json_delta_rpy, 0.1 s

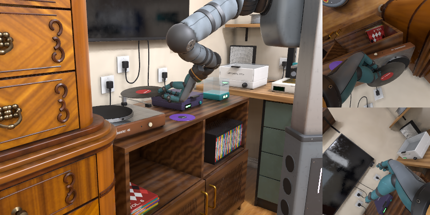R 513 -111 1180, 19 98 -2, 98 -19 1, 96, tips 15 -12 123, 21 106 124, 4 106 125, -13 107 122, -28 104 102. L 208 424 921, 43 90 -10, 4 9 99, 0, tips 15 -39 124, 22 -50 126, 3 -50 125, -12 -49 122, -27 -49 110. Camera -871 538 1140, 96 -10 -25, -10 -99 0

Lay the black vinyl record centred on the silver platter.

{"left": {"position": {"x": 6.6, "y": 20.7, "z": -0.3}, "rotation": {"roll": -0.3, "pitch": 0.0, "yaw": 1.5}}}
